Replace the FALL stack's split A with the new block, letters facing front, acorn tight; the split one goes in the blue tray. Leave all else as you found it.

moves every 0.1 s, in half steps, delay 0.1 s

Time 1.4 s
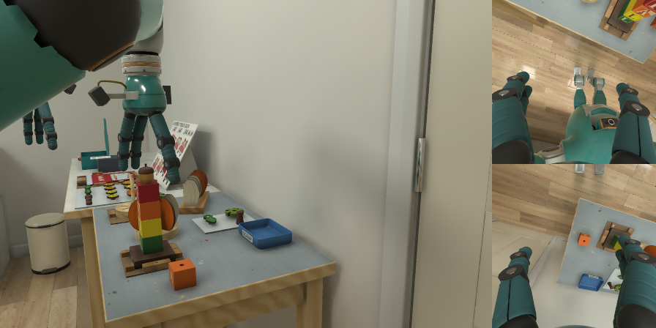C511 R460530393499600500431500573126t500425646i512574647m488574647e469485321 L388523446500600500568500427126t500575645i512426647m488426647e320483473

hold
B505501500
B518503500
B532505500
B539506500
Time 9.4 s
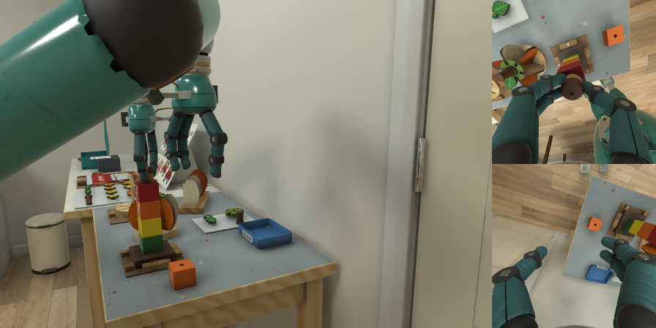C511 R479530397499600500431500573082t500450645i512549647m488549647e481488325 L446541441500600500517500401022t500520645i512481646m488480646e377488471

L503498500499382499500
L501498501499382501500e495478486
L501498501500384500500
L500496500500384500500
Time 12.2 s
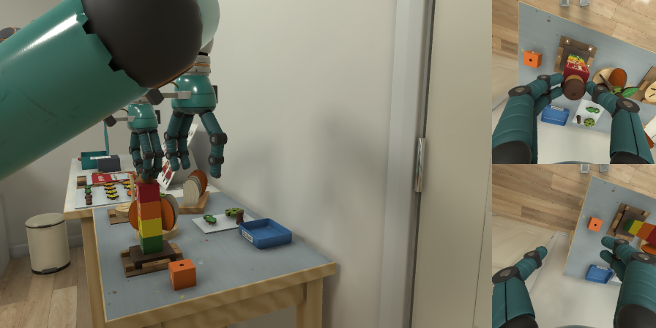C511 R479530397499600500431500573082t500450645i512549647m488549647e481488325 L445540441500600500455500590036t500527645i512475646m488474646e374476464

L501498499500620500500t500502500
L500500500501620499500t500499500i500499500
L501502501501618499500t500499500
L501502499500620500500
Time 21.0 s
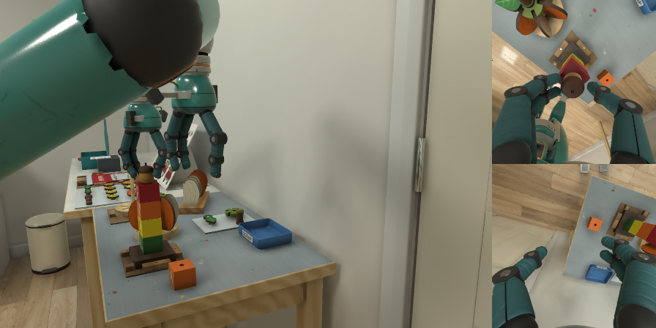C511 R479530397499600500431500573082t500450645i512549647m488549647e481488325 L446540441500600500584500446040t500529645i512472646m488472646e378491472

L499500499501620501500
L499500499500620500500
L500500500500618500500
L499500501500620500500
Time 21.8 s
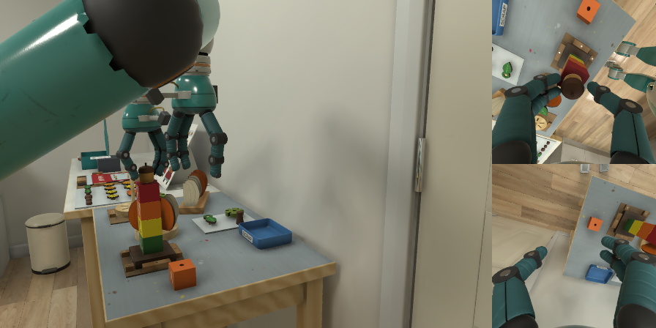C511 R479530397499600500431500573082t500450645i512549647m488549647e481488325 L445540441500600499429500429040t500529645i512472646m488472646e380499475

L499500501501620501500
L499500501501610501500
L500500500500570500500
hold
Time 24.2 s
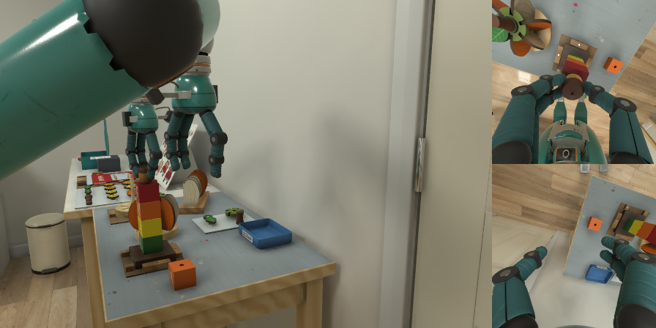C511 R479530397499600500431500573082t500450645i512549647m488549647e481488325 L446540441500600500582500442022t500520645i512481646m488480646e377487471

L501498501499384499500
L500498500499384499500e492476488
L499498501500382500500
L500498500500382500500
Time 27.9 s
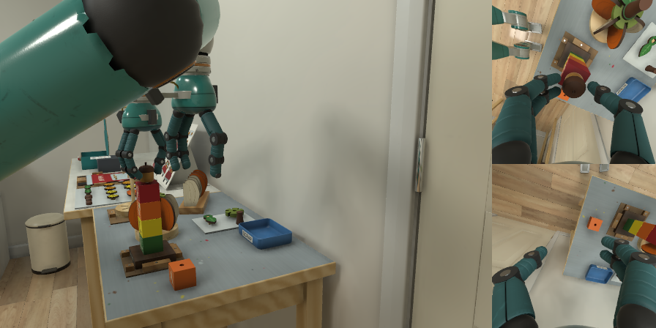C511 R479530397499600500431500573082t500450645i512549647m488549647e481488325 L446540441500600500573500569040t500529646i512472646m488472647e376484470

L501500499500618500500e507518507
L500500497501620501500e504508502
L499500499501618499500
L499500499500618500500
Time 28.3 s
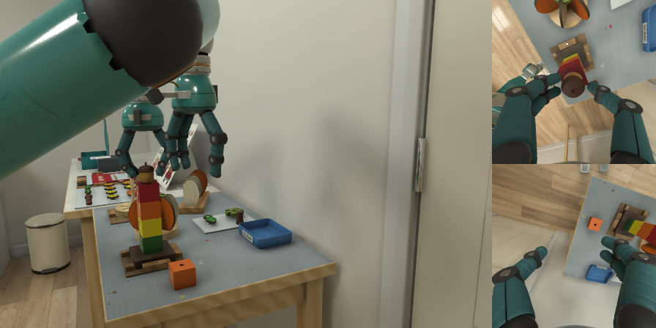C511 R479530397499600500431500573082t500450645i512549647m488549647e481488325 L446539441500600500597500476040t500529646i512472646m488472647e377489472

L500500500500620500500e505516506
L500500500500620500500
L499500499500620500500
L499502499500618500500
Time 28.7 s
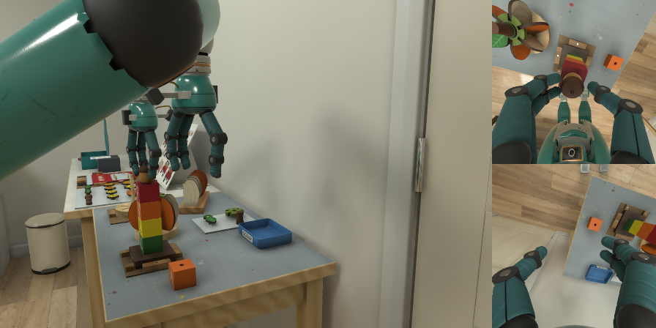C511 R479530397499600500431500573082t500450645i512549647m488549647e481488325 L446539441500600500542500409040t500529646i512472646m488472647e379493473

L499500499501618499500
L497500500501620499500
L499500501501620501500e503512503
L499500501501618501500
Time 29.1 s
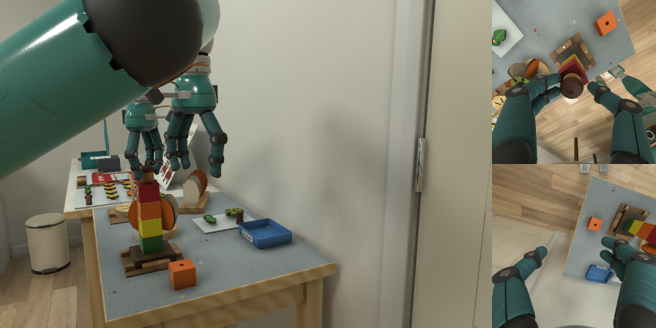C511 R479530397499600500431500573082t500450645i512549647m488549647e481488325 L445540441501600500466500406040t500529646i512472646m488472647e380497475

L499500501500618500500
L499502501500618500500
L500500503500620500500
L501500501500612500500
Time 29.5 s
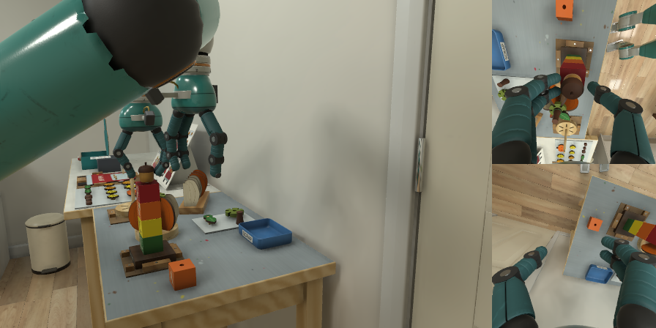C511 R479530397499600500431500573082t500450645i512549647m488549647e481488325 L445540441500600500406500467040t500529646i512472646m488472647e381500475

L500500500501570501500
L500500500501526501500
L500500500500504500500
L500500500
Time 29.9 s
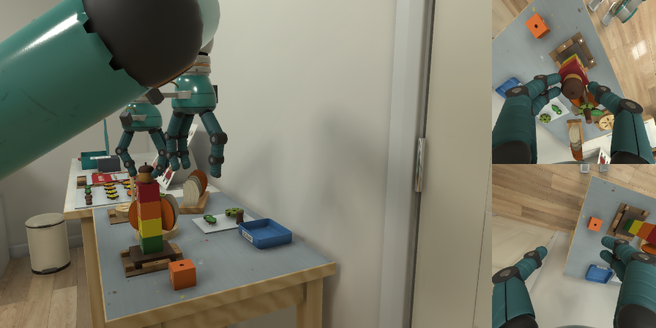C511 R479530397499600500431500573082t500450645i512549647m488549647e481488325 L445540441500600500402500520040t500529646i512472646m488472647e382503475

hold
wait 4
L500502500500496500500t500491500i500508500m500508500
L500502500500492500500t500488500i500512500m500512500
L500500500500490500500t500488500i500512500m500512500
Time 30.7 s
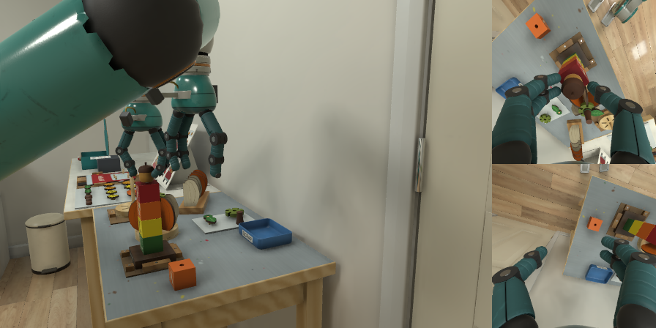C511 R479530397499600500431500573082t500450645i512549647m488549647e481488325 L445540441500600500402500517033t500525646i512476647m488475647e382503476

L500500500500484500500t500497499i500501499m500502499
L501500499500446500500t500492496i500503498m500505497e493476495
L501500499500406500500t500486493i500508496m500510495e488460492
L500498500500388500500t500484493i500510496m500512495
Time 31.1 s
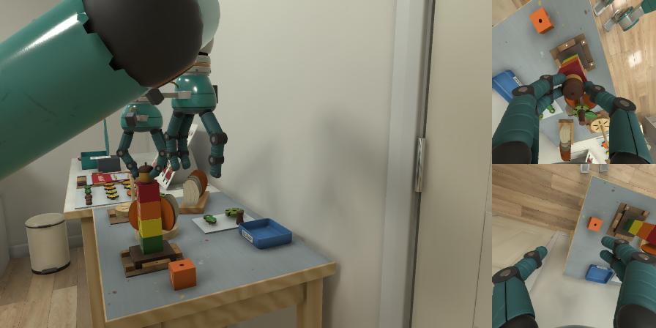C511 R479530397499600500431500573082t500450645i512549647m488549647e481488325 L445540441500600500400500497025t500521646i512480646m488479647e381501475

L499496499499384499500t500484494i500512497m500514496e489474497
L500496497499382499500i500511497
L501496499500382500500
L501498499500382500500
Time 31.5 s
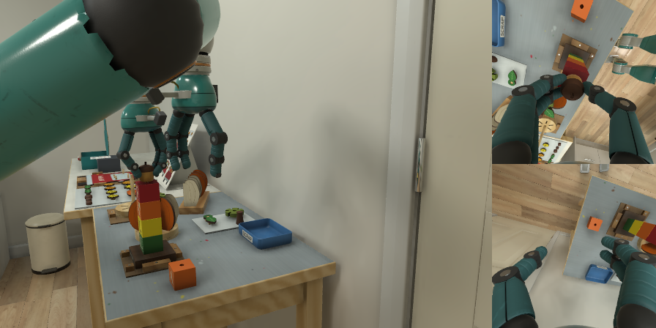C511 R479530397499600500431500573082t500450645i512549647m488549647e481488325 L445540441500600500445500417022t500520645i512481646m488480646e379494474

L501498499500382500500e495478491
L500496500499382499500
L500496500499384499500
L501498499497384500500
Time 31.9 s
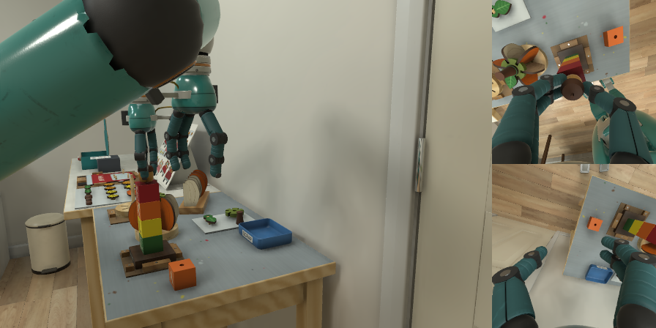C511 R479530397499600500431500573082t500450645i512549647m488549647e481488325 L446540441500600500519500402022t500520645i512481646m488480646e378491473

L503498500499382501500
L501498501500382500500
L500498500500384500500
L500498500499384499500
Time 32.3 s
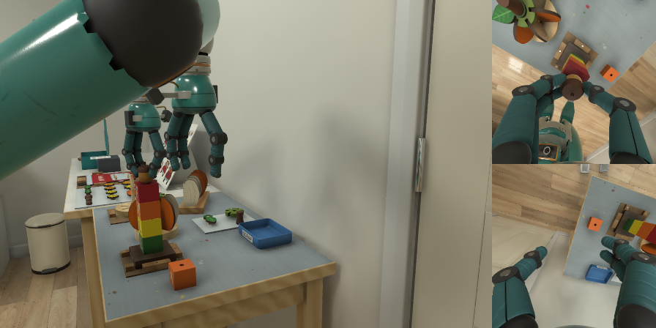C511 R479530397499600500431500573082t500450645i512549647m488549647e481488325 L446540441500600500592500461022t500520645i512481646m488480646e377486470

L500498500499382499500e492472485
L499498501500382500500
L500498500500384500500
L500498500500384500500
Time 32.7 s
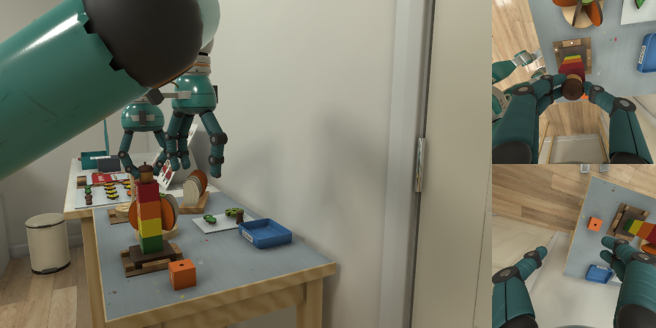C511 R479530397499600500431500573082t500450645i512549647m488549647e481488325 L446540441500600500593500536022t500520645i512481646m488480646e376482468

L499498501500382500500
L499498501500382500500e492472480
L500498500500384500500
L499498499500384500500
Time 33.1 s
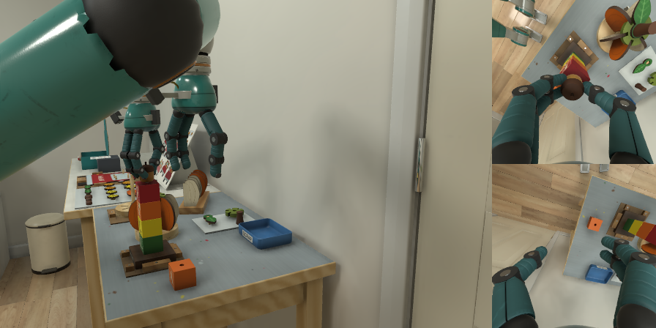C511 R479530397499600500431500573082t500450645i512549647m488549647e481488325 L446540441500600500522500598022t500520645i512481646m488480646e374476463

L497498500500382500500
L497498500500382500500e493470471
L499498499500390500500
L499498499500432500500
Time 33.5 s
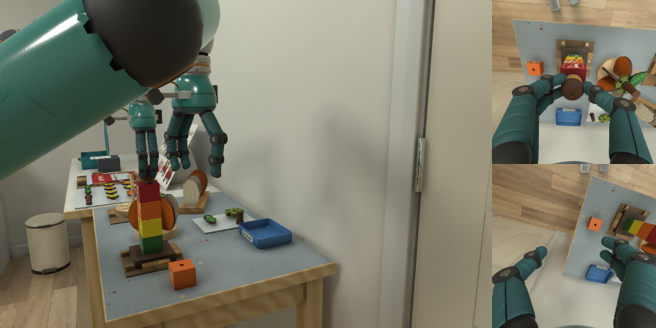C511 R479530397499600500431500573082t500450645i512549647m488549647e481488325 L445540441500600500440500580022t500520645i512481646m488480646e373470458

L500498500500474500500
hold
hold
hold
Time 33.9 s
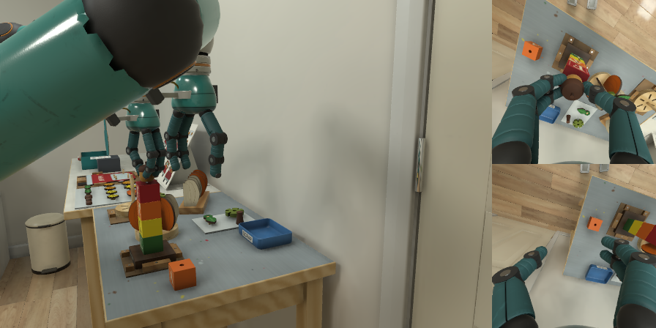C511 R479530397499600500431500573082t500450645i512549647m488549647e481488325 L445540441500600500425500566022t500520645i512481646m488480646e373470457

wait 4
L500496500501496501500t500492497i500506498m500507498
L500496500501494501500t500499500i500501500m500501500
L499498499500494500500t500501500i500498500m500499500
L497498500500506500500t500502500i500497500m500497500
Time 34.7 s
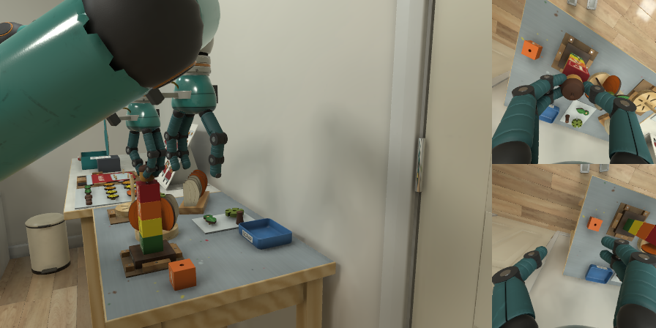C511 R479530397499600500431500573082t500450645i512549647m488549647e481488325 L445540441500600500423500564023t500521645i512481646m488479647e373470457

L500498500500548500500t500503500i500496500m500496500e502520526
L501500501500592500500t500506500i500493500m500494500e509546549
L503500503500612500500t500506499
L503500503500618500500t500506499
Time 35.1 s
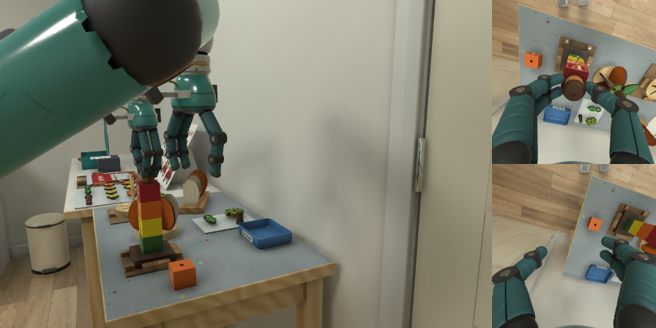C511 R479530397499600500431500573082t500450645i512549647m488549647e481488325 L445539441500600500459500591035t500526646i512475646m488474647e374476464

L501500499500616500500t500502500
L500502500500618500500
L501500501500616500500
R500500500 L503500500500616500500
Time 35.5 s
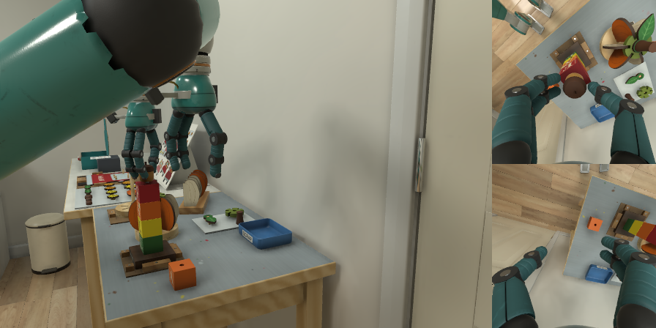C511 R479530397499600500431500573082t500450645i512549647m488549647e481488324 L446539441500600500533500594041t500530645i512472646m488472647e375481467

L501500499501616499500
L500500497501618499500
L500500497500618500500e507518507
L500502497500618500500e506510503
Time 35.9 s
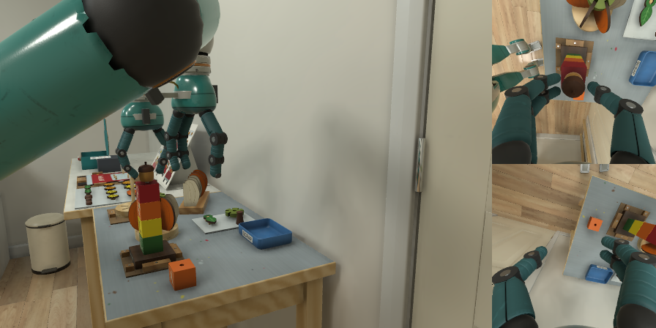C511 R479530397499600500431500573082t500450645i512549647m488549647e481488324 L446539441500600500597500525040t500529645i512472646m488472647e377487471

L500500497500616500500
L499500499500616500500
L500502500500618500500e505516506
L500500500501618499500
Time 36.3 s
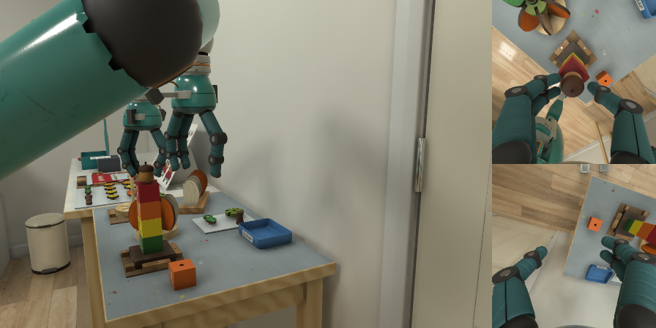C511 R479530397499600500431500573082t500450645i512549647m488549647e481488324 L446539441500600500587500451040t500529645i512472646m488472647e378490472

L499498499501618499500
L499500499500618500500
L497502500501616501500
L499500501501610501500
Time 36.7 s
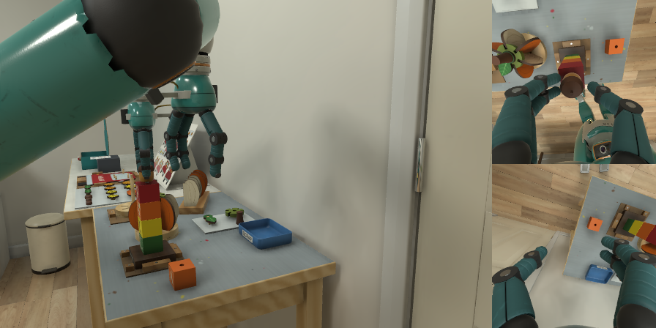C511 R479530397499600500431500573082t500450645i512549647m488549647e481488324 L446539441500600500518500402040t500529645i512472646m488472647e379494474

L500500500500570500500
L500500500
hold
hold
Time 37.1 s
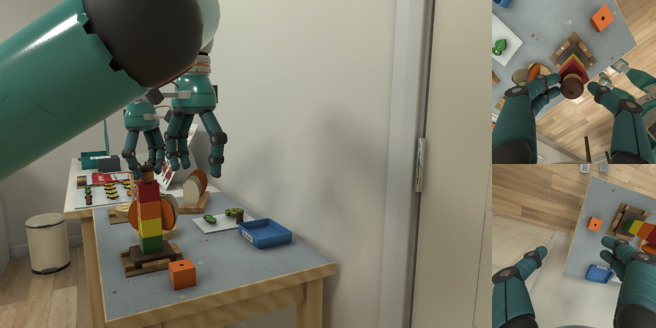C511 R479530397499600500431500573082t500450645i512549647m488549647e481488324 L445539441500600500465500406040t500529645i512472646m488472647e380497474

L500500500500496500500t500496500i500504500m500505500
L500500500500492500500t500488500i500512500m500513500
L500500500500490500500t500488500
L500500500500484500500t500498500i500501500m500502500
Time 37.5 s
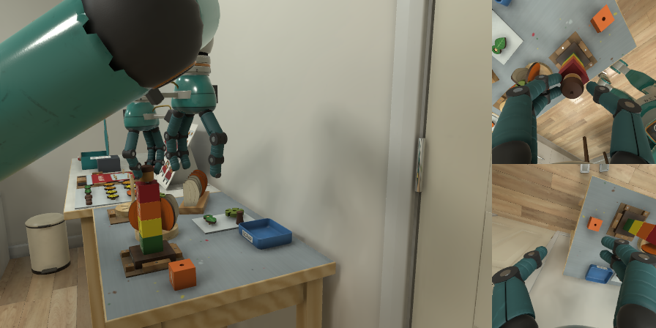C511 R479530397499600500431500573082t500450645i512549647m488549647e481488324 L445539441500600500469500405028t500523646i512478647m488478647e380497474

L501500499500448500500t500496497i500502498m500504497e497484494
L501500499500408500500t500489495i500508497m500509496
L501498499500388500500t500485494i500511496m500513495
L500498500500386500500
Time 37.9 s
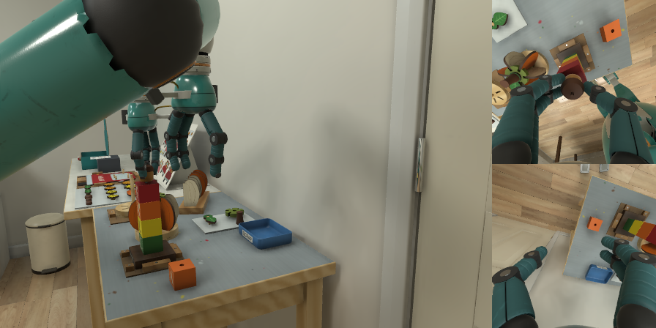C511 R479530397499600500431500573082t500450645i512549647m488549647e481488324 L446540441500600500506500400025t500521645i512480646m488479646e379494474

L501498501500384500500t500485495i500511497m500514496e493478493
L501496501499384499500
L500496500499386499500
L500498500500386500500t500485494
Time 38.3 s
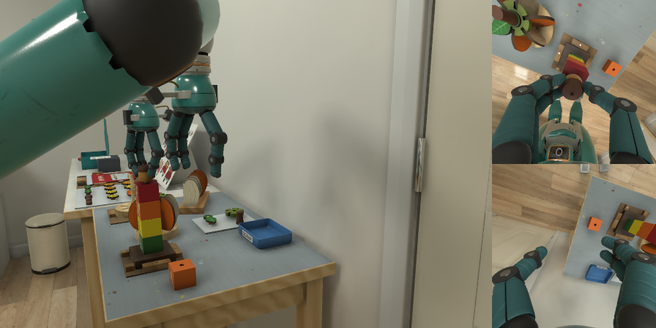C511 R479530397499600500431500573082t500450645i512549647m488549647e481488324 L446539441500600500585500448023t500520645i512481646m488479646e377490472

L501498501500386500500e494474487
L500498500500384500500
L500498500500386500500
L500498500500386500500
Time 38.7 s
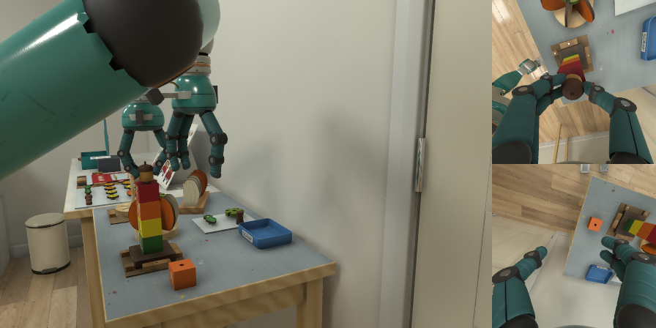C511 R479530397499600500431500573082t500450645i512549647m488549647e481488324 L446539441500600500598500520023t500520645i512481646m488480647e376486470

L499498501500384500500e492474485
L499498501500384500500
L497498500500386500500
L499500499500386500500
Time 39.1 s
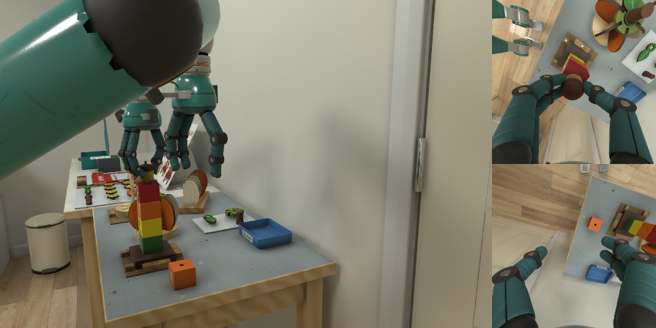C511 R479530397499600500431500573082t500450645i512549647m488549647e481488324 L446539442500600500550500587022t500520645i512481646m488480647e375481467

L499500499500384500500e492472480
L499500499500386500500
L499498499500386500500
L497496500500394500500
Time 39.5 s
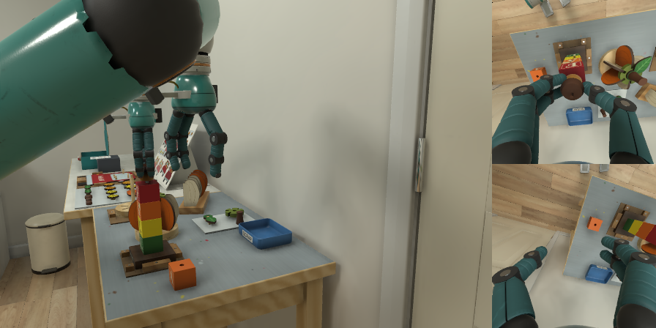C511 R479530397499600500431500573082t500450645i512549647m488549647e481488324 L445539441500600500457500590022t500520645i512481646m488480647e374474462

L500494500500432500500
L500492500500476500500
hold
hold
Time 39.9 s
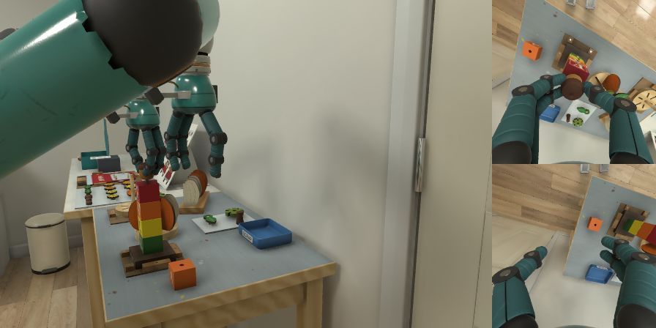C511 R479530397499600500431500573082t500450645i512549647m488549647e481488324 L445538441500600500424499565022t500520645i512481646m488480647e373472460

hold
L500500500
hold
hold
L500502500
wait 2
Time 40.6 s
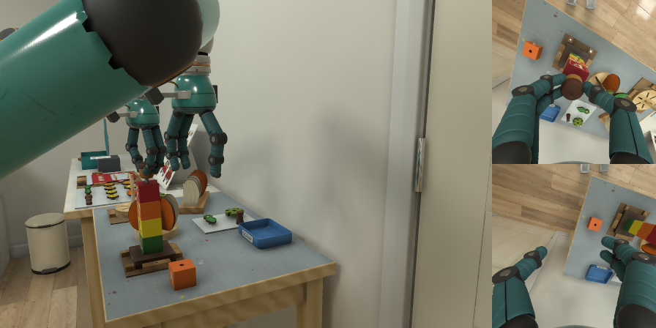C511 R479530397499600500431500573082t500450645i512549647m488549647e481488324 L445538441500600500425500566022t500520645i512481646m488480647e373472460

hold
L500476500
L497454503
L482444513
L465448530
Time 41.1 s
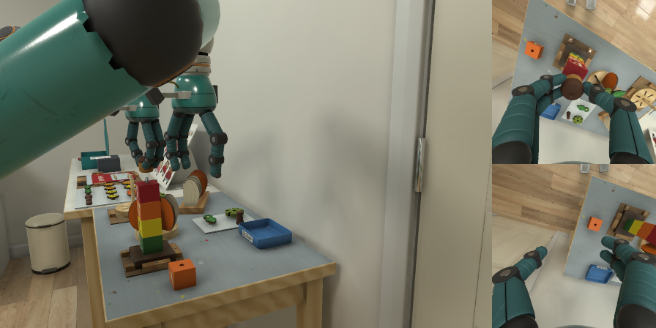C511 R479530397499600500431500573082t500450645i512549647m488549647e481488324 L445532442500600500425500566022t500520645i512481646m488480647e371470460

L443468547e442496540
L428492560e429514565
L421502567e423524570
L422502566e421522559
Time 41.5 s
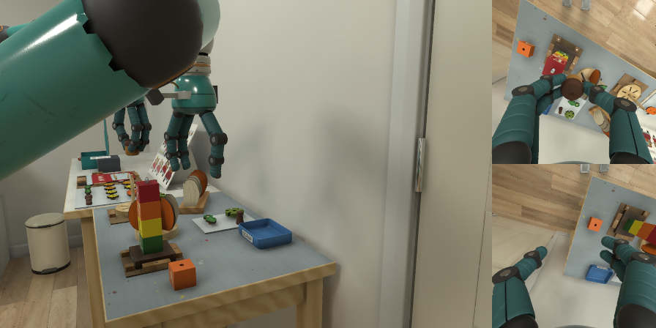C511 R479530397499600500431500573082t500450645i512549647m488549647e481488324 L432526453500600500425500566022t500520645i512481646m488480647e356471472

L421502564e421528553
L421500564e422528545
L424500565
L431502558
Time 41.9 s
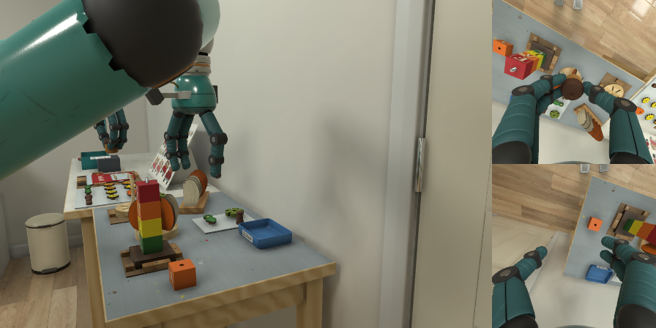C511 R479530397499600500431500573082t500450645i512549647m488549647e481488324 L417526465500600500425500566022t500520645i512481646m488480647e343476480

L447502543
L465502530
L482502516
L494500505
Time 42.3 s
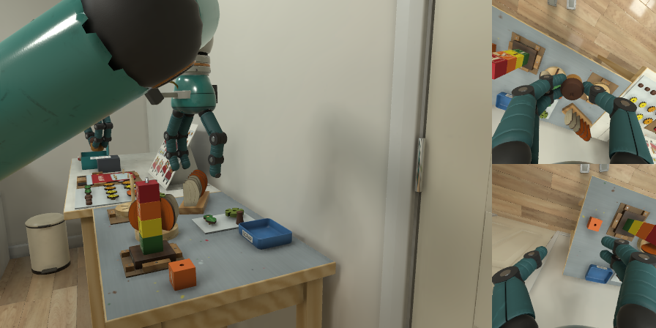C511 R479530397499600500431500573082t500450645i512549647m488549647e481488324 L404527476500600500425500566022t500520645i512481646m488480647e330480484

hold
hold
R487500515503504497500
R472500534507508493500 Lt500486495i500511496m500514495
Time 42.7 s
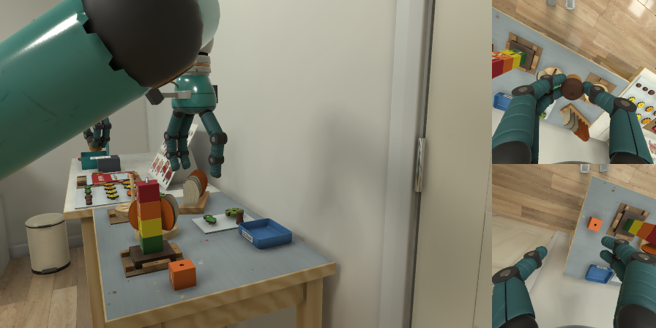C511 R479530397500600500432500573082t500450645i512549647m488549647e481488324 L404527476500600500425500566022t500520645i512481646m488480647e330480484

R455498552509510489500
R445498564512512486500e487472545
R437500571514516482500e479466554
R436498572514516482500e477468561
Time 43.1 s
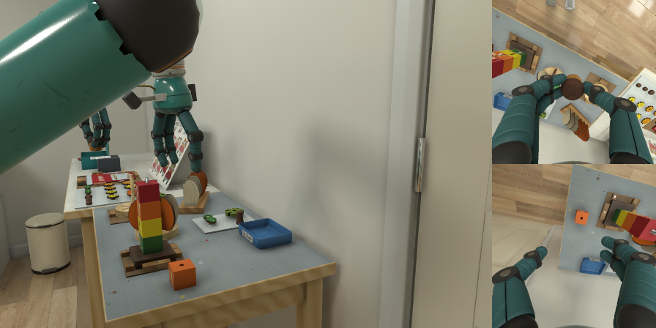C511 R469530409509599507438500579082t500450645i512549647m488549647e479485332 L404527476500600500425500566022t500520645i512481646m488480646e330480484

R437500574512516484500e480480573
R436500575512516484500e477486581
R436502572512516484500
R436498572514514482500
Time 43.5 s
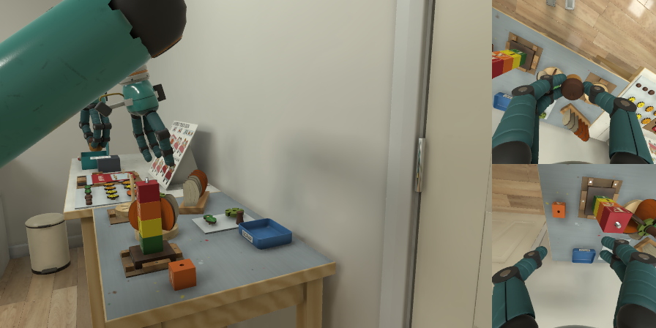C511 R456530425523596513448501586082t500450645i512549647m488549647e474479348 L404527476499600500425499566022t500520645i512481646m488480646e331480484

R439498569511514482500
R443502563509514483500e457496583
R461510544506510489500e473508560
R481518523504504496500
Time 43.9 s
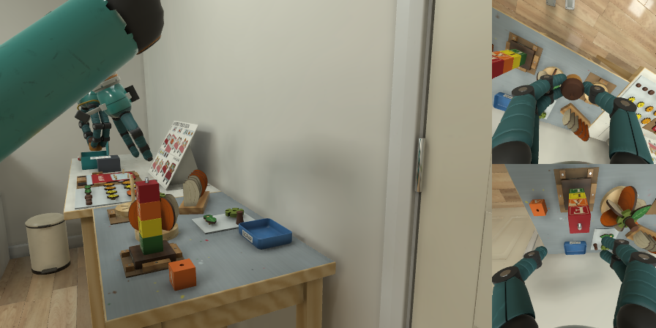C511 R444530439537591517458501591082t500450645i512549647m488549647e464476366 L404526476500600500425500566022t500520645i512481646m488480646e331480484

R495514507
R499504501501500499500
R500500500
hold
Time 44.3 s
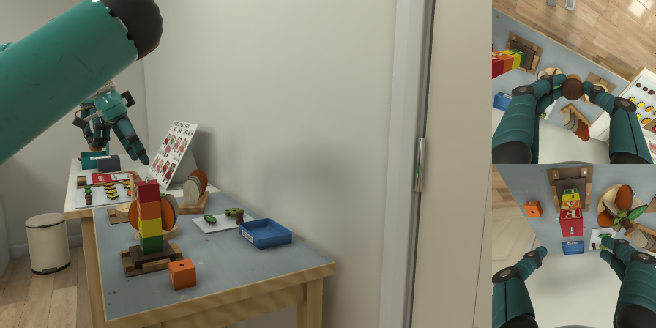C511 R443532441539591517459500591082t500450645i512549647m488549647e463477370 L404527476500600500425500566022t500520645i512481646m488480646e330480484

hold
hold
R503524500500498500500t500505500i500495500m500495500
R507550502500496500500
R510568502500494500500
